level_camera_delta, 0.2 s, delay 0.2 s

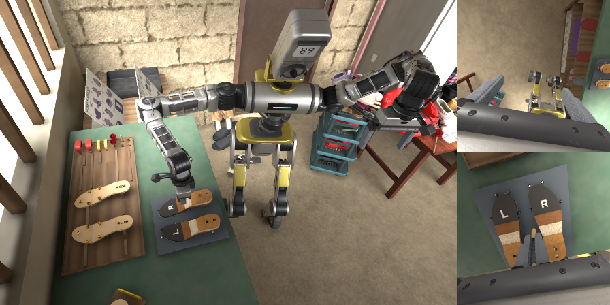R -115 883 587, 0 100 1, -29 -1 96, 7. L 497 557 591, 0 100 0, -100 0 -4, 110. Base. Camera 1787, 5 72 69, 100 -6 0

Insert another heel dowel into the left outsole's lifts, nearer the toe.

R582503456500500500493 L500500500 B500500500
